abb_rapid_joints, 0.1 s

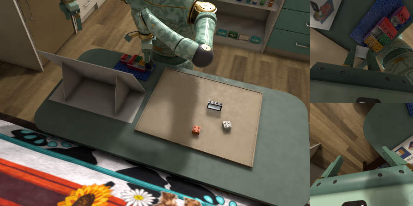R joints 139 74 -90 124 -120 134 -157, 455 -332 183, 0 0 -100, 35 94 0, 110. L joints 114 26 -77 128 143 -126 -88, 424 76 110, 0 2 -100, -82 -57 -1, 31. Torso joints 91. Base. Camera 1272 590 957, -56 -31 -77, -50 87 2
T_ROB_R: MoveAbsJ [138.6,73.8,-90.1,123.7,-120.3,134.2,-157.0], vmax, fine, tool0;
T_ROB_R: g_MoveTo 110.0;
T_ROB_L: MoveAbsJ [114.1,26.3,-77.3,127.7,143.0,-126.1,-88.4], vmax, fine, tool0;
T_ROB_L: g_MoveTo 30.7;
Set_torso [90.9];
Set_base [0.0,0.0,0.0];

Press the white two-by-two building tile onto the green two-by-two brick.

T_ROB_R: MoveAbsJ [138.9,73.9,-90.0,123.7,-120.2,134.4,-157.2], vmax, fine, tool0;
T_ROB_L: MoveAbsJ [112.4,20.2,-76.0,127.2,143.3,-128.2,-91.3], vmax, fine, tool0;
T_ROB_L: g_MoveTo 0.0;
Set_torso [89.6];
